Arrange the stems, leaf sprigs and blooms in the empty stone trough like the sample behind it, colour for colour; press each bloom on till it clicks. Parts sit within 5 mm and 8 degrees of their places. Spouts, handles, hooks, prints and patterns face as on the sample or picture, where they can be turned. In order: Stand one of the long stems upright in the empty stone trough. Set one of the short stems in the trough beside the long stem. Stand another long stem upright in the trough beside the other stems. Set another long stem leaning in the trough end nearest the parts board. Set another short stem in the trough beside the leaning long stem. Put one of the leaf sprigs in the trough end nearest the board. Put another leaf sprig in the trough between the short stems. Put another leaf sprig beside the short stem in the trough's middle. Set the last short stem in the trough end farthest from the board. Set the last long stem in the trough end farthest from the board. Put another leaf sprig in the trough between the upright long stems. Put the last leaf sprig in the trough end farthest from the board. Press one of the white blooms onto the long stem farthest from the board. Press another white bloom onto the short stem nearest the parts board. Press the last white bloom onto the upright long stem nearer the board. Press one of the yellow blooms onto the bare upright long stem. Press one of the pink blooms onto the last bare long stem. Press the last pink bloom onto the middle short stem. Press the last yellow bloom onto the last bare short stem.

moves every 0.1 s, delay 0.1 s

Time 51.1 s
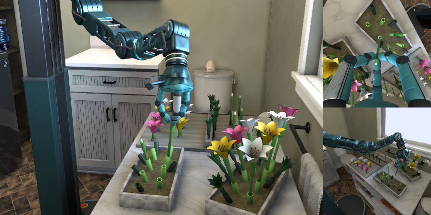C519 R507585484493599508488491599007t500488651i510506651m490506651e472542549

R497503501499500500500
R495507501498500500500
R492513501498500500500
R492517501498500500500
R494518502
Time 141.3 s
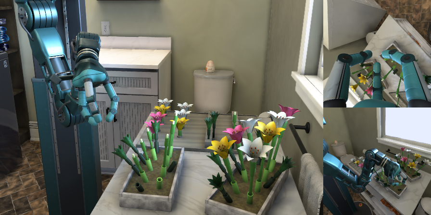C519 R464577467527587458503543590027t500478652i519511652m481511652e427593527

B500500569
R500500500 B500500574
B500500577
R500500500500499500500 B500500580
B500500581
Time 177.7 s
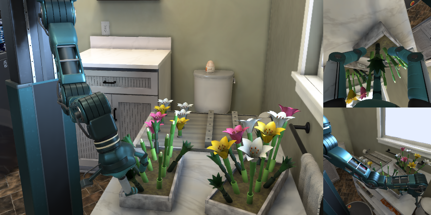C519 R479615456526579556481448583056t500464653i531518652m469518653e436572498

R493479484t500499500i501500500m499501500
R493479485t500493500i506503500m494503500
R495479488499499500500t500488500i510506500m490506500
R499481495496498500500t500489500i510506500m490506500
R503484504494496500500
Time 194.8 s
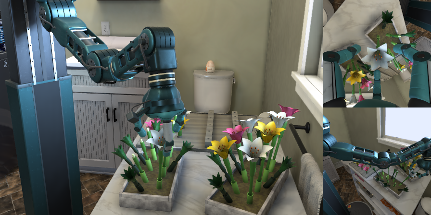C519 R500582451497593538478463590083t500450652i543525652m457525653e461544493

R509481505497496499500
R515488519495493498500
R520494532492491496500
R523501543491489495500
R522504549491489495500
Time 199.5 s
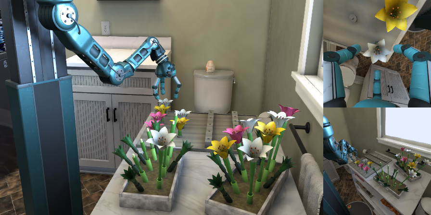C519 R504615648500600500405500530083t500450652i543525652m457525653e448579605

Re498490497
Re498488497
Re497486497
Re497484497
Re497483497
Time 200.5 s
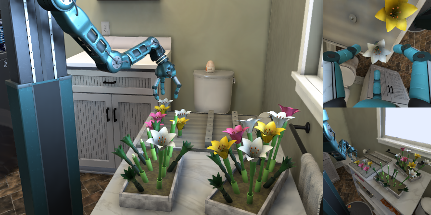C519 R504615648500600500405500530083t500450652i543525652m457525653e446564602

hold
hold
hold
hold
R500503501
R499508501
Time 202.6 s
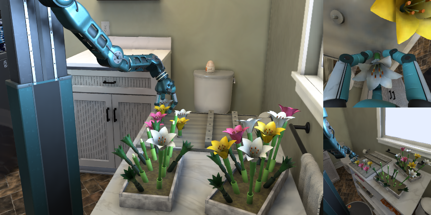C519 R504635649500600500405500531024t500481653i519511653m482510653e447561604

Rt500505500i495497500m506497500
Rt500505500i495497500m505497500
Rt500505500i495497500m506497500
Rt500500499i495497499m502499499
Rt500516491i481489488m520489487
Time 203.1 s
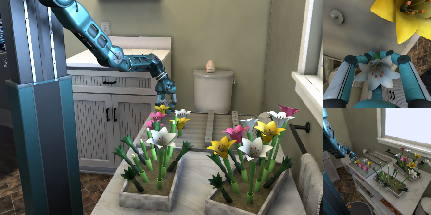C519 R504635649500600500405500531012t500487654i513508653m488507654e447561604

Rt500530480i466480470m536479468
Rt500532477i464479465m538478463
Rt500528481i468481472m534480469
Rt500527482i469482473
hold
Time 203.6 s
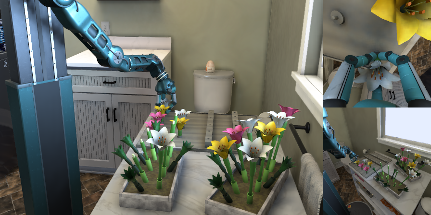C519 R504635648500600500405500531006t500490651i510506651m489506652e447561604

Rt500528481i467481471m536479467
Rt500530478i464480466m539477461
Rt500533474i462478461m542476455
R499497501t500534473i461478459m543475452
R499491501m543475451
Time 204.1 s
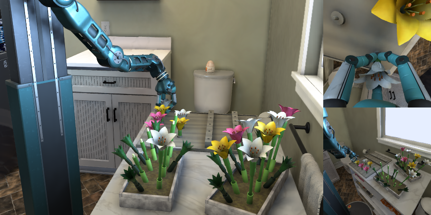C519 R504635648500600500405500531004t500491650i509505650m489506652e447561604

R499482500
R498474498m543475452
R498468489499503499500t500529478i464480466m540477460
R498464476498507498500t500526482i468483473m536479467
R496466464498511497500t500529479i464480467m539477461
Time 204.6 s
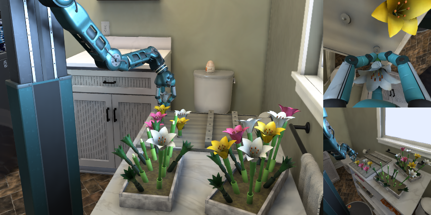C519 R503623646501600499406501534006t500490651i510506651m489506652e444566599

R494470456498513496500t500533475i461478461m543475454
R492475450497514495500t499534472i459478457m544474450
R491479447497515495500i459478457m543475451
R491483446497515495500t499534473i459478458
R491487445496515496500i459478458
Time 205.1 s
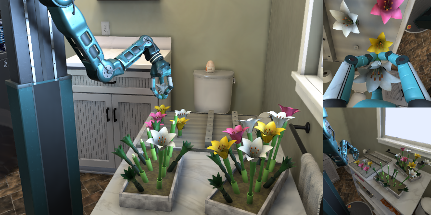C519 R500608621509599495417510555006t500490651i510506651m489506652e437575586

R490490445496515496500i459478458
R490491445497514495500i459478458
R489492445497514495500t499535473i459478458m543474452
R488493444497514495500t499535473i459478458
R488493445497513495500t499535473i459478457
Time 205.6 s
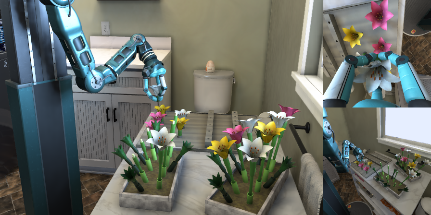C519 R495603592516598488436520574007t500490651i510506651m489506652e428581572

R488493446497513496500t499535473i459478457
R489493446497513496500t499535472i459478457
R489493446497513495500t499535472i459478457
R489493446497513495500t499535472i459478457
R489493446497513495500t499535472i459478457m543474451
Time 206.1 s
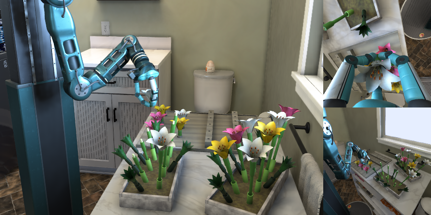C519 R489599562521596480457528586007t500490651i510506651m489506652e418583562

R490494448497513495500t499535473i459478457
R492495452497512496500t499535473i459478457
R494497459497510497500t499535473i459478457
R496500467497508497500t499535472i459478457
R499502476498505498500t499535473i459478457
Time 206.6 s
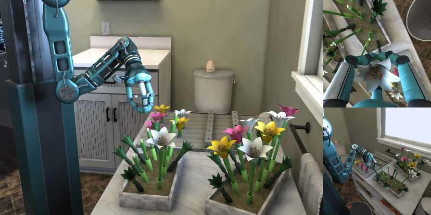C519 R484596536522593471479533592007t500490651i510506651m489506652e412583559

R500504486499503499500t499535473i459478457m543474451
R501504493t499535473i459478457m543474451
Rt499535473i459479457m543474451
Rt499535473i459479457m543474451
Rt499535473i459479457m543474451
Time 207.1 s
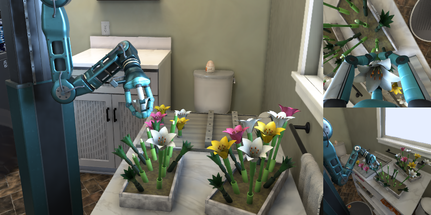C519 R484598531523592469483535592007t500490651i510506651m489506652e411583558

Rt499535473i459479457m543474451
R500502500499500499500t499535473i459479457m543474451
R502505499499500498500t499535473i459479457m543474451
R503510497499500498500t499535473i459479457m543474451
R505515495499500498500t499535473i459479457m543474451
R505516495499500498500t499535473i459479457m543474451
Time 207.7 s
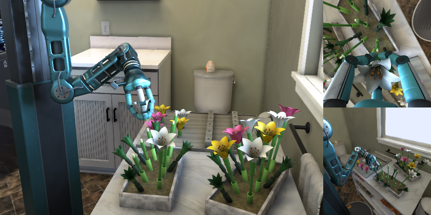C519 R485601530525591468484537592007t500490651i510506651m489506652e409583558

R503513496t499535473i459479457m543474451
R502510497t499535473i459479457m543474451
R502507498t499534473i459479458m543474451
R502506498t499534473i459479458m543474451
R501506498t499535473i459479458m543474451
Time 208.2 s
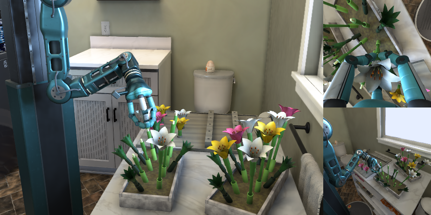C519 R487607528526591467484537591007t500490651i510506651m489506652e407583558

R501505498t499535473i459479458m543474451
Rt499534473i459479458m543474451
Rt499534473i459479458m543474451
Rt499534473i459479458m543474451
Rt499534473i459479458m543474451
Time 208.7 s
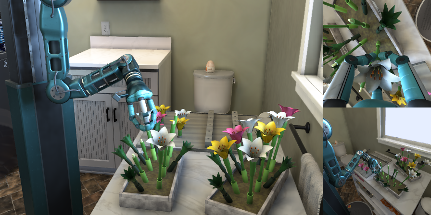C519 R487608527526591467484538591007t500490651i510506651m489506652e407583558

R501502500t499534473i459479458m543474451
R501505499t499534473i459479458m543474451
R502507498t499534473i459479458m543474451
R503511497t499534473i459479458m543474451
R504513496t499534473i459479458m543474451
R504515495t500535471i459477456m543475453
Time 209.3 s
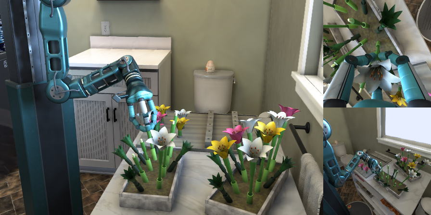C519 R487609527527590467485538591006t500490651i510506651m489506651e407583558

R504517495
R504517495
R505518495
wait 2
R503512496
R502507498t500528481i467481471m536479469
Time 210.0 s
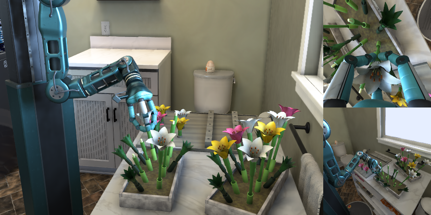C519 R487609527527590466485538591006t500490650i510506650m489506651e407583558

R501503499t500510494i487492492m514492492
R500500500t500499500i499500500m501500500
R500500501t500499500i500500499m499500500
Rt500499499i500500499
R500500500t500499499i501500499m499500499
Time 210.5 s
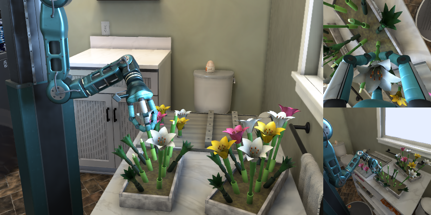C519 R487608527526591467484537591012t500487651i512507651m487508652e407583558

Rt500495500i504502500m496502500
Rt500486501i511507501m489506500
Rt500482501i516509501m485509500
Rt500481501i517510501m484509500
Rt500482501i516509501m484509501
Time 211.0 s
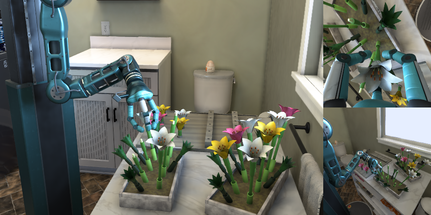C519 R487608527526591467484537591041t500470652i525514652m475514652e407583558

Rt500483501i516509501m484509501
R500500500
hold
R500499500
R499496502
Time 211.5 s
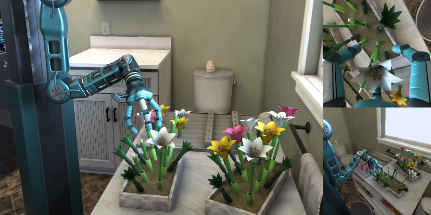C519 R487608527526591467484537591082t500451653i542525653m457525653e407583558

R498491503
R496483506
R494476508
R493472510
R493470510
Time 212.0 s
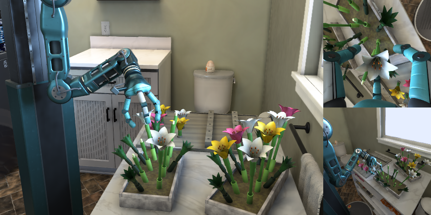C519 R485600530526591467484537591082t500451653i543525653m457525653e409583558

R493472510
R495476510
R501482514501499501500
R507490519501498501500
R516499527502497502500
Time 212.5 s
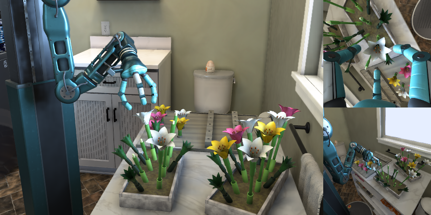C519 R483587537526591468483537591083t500451653i543525653m457525653e417583560

R523507535503495503500
R528513539504494503500
R530518539505494503500
R530521538506495504500
R529521538506495504500
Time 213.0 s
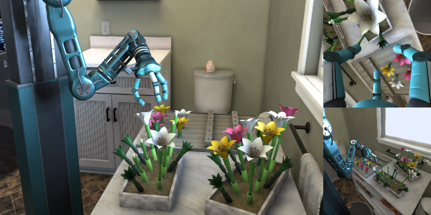C519 R497593556524594476473530591083t500451653i543525653m457525653e429581566

R528521540506496504500
R527521541507496505500
R525519543507497506500
R524517543507498506500
R523515545507498506500
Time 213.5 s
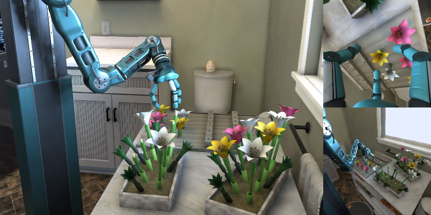C519 R511604579515598488465517592083t500451653i543525653m457525653e443575575

R521514545506499507500
R518513542506499506500
R516511538505500506500
R512510531504500505500
R509509523503500503500
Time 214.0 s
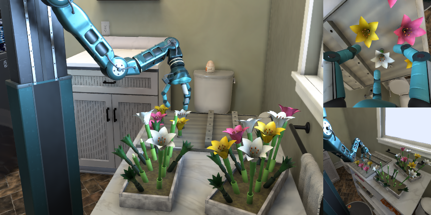C519 R520611602503600497463503593083t500451653i543525653m457525653e457565586

R506509514
R503507507501500501500
R501504503
hold
hold
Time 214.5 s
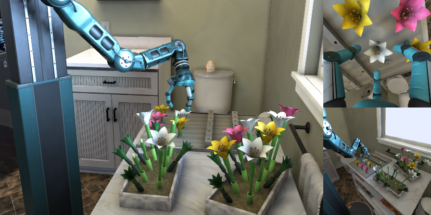C519 R523615607500600500463500593083t500451653i543525653m457525653e460561589

R500504500
R499509500
R499517501
R499524501
R500527500
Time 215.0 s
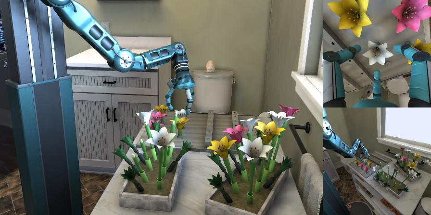C519 R522620607500600500462500593083t500451653i543525653m457525653e460562589

R500528500t500503500i498499500m502499500
R500525500t500509500i493496500m507496500
R500521500t500512500i490494500m510494500
R500514500t500512500i489494500m511494500
R500509500t500513500i489494500m511494500
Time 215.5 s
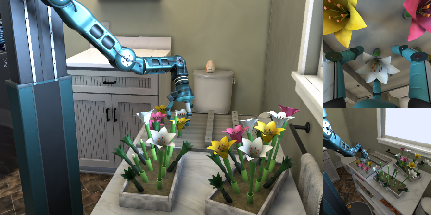C519 R522634607500600500462500593064t500461653i536521653m464521653e462560590

R500504500t500513500i489494500m511494500
Rt500513500i489494500m511494500
Rt500512500i489494500m511493500
Rt500506499i495497499m506497499
Rt500506499i494497499m506497499
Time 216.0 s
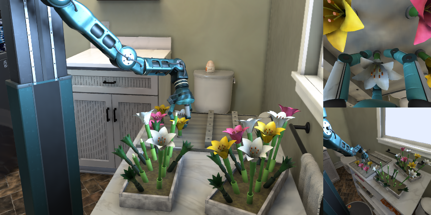C519 R522635608500600500462500593026t500481653i520511653m480511653e462559590

Rt500506500i495497500m505497500
Rt500504500
Rt500505500i496498500m504497500
Rt500500499i495497500m505497500
Rt500499500i495497500m505497500
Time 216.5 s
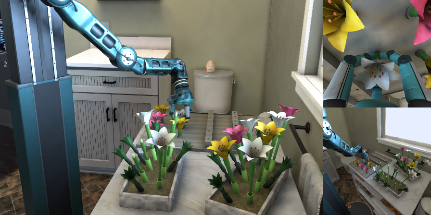C519 R522635607500600500462500593013t500487653i514508653m486508653e462559590

Rt500508497i491495495m509495495
Rt500524487i474485480m527484479
Rt500535475i462478462m539477461
Rt500529480i467481471m534480469
Rt500527482i469482473m533481471
